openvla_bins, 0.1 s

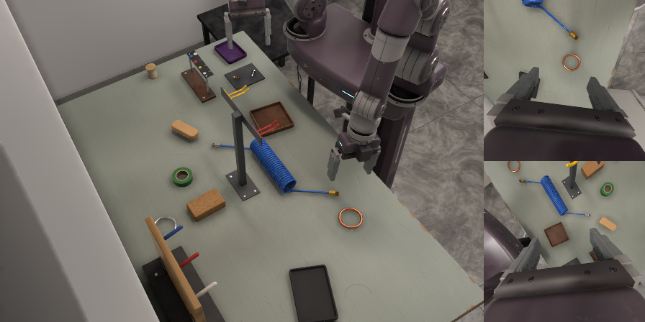R 20 -333 1461, 7 88 48, -99 11 -6, 94. L 281 26 1361, -6 71 70, 96 -16 24, 94. Base. Camera 1289, -5 -61 -79

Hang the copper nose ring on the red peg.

128 128 128 128 128 128 255 131 135 133 123 145 145 255 128 128 128
